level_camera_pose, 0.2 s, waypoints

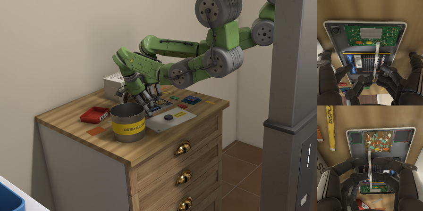R -86 714 1620, -8 99 -7, 64 0 -77, 10, tips 19 -13 130, 18 13 130, -18 13 131, -18 -13 131. L -119 720 1573, 19 96 19, -64 -2 77, 126, tips 19 90 138, 18 -90 139, -18 -49 142, -18 35 144. Base. Camera 1628, -2 41 91, 100 6 0
R479678655492599493564500423010t500500500i500500500m500500500r500500500 L470680643519596519436498577126t500500500i500500500m500500500r500500500 B500500500

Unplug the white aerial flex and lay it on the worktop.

R478679655491599493564500423011t500500501 L471683642519597517436499577126m500490501r500505502
